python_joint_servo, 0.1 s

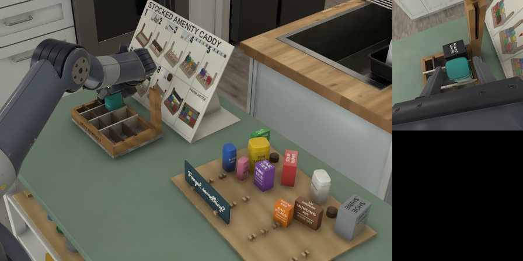R joints -26 76 35 49 57 93, 645 441 102, 0 71 -71, 100 -1 0, 59. Torso joints 575. Base. Camera -34 -794 963, 51 63 -59, 78 -62 0
arm.servo_j([-0.451, 1.318, 0.619, 0.858, 0.996, 1.617])
arm.gripper.move(0.059)
torso.move(0.575)
base.move(0.000, 0.000, 0.000)

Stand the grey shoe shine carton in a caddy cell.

arm.servo_j([-0.450, 1.291, 0.622, 0.846, 1.013, 1.637])
